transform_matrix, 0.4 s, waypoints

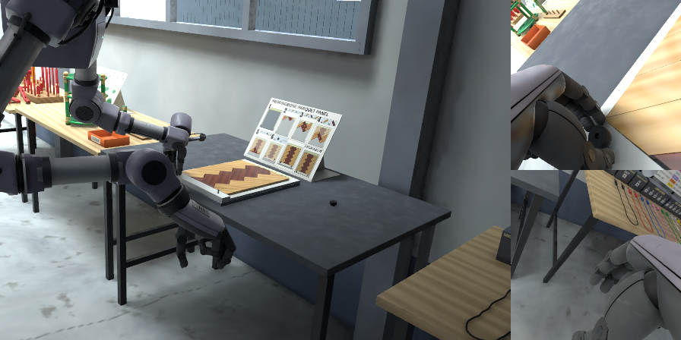R 292 -331 145, 0 0 -100, 100 0 0, 56, tips 15 11 124, 24 82 125, 5 82 125, -11 40 66, -27 38 59. L 311 545 47, 1 -1 -100, 12 -99 1, 29, tips 15 -25 124, 22 -69 126, 5 -69 126, -11 -40 66, -27 -37 60. Base. Camera 173 -1172 613, 23 92 -30, 97 -22 7
right matrix: 0.001 1.000 -0.001 0.292 1.000 -0.001 -0.004 -0.331 -0.004 -0.001 -1.000 0.145; gripper: 0.056; thumb: 0.015 0.011 0.124; index: 0.024 0.082 0.125; middle: 0.005 0.082 0.125; ring: -0.011 0.040 0.066; little: -0.027 0.038 0.059
left matrix: 0.993 0.119 0.010 0.311 0.119 -0.993 -0.007 0.545 0.009 0.008 -1.000 0.047; gripper: 0.029; thumb: 0.015 -0.025 0.124; index: 0.022 -0.069 0.126; middle: 0.005 -0.069 0.126; ring: -0.011 -0.040 0.066; little: -0.027 -0.037 0.060
base: 0.000 0.000 0.000

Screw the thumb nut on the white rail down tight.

right matrix: 0.001 1.000 -0.002 0.292 1.000 -0.001 -0.002 -0.331 -0.002 -0.002 -1.000 0.145; index: 0.023 0.082 0.125
left matrix: 0.504 0.864 -0.002 0.311 0.864 -0.504 -0.003 0.546 -0.003 0.000 -1.000 0.048; gripper: 0.019; thumb: 0.015 -0.030 0.124; index: 0.021 -0.063 0.126; middle: 0.005 -0.062 0.126; ring: -0.012 -0.040 0.066
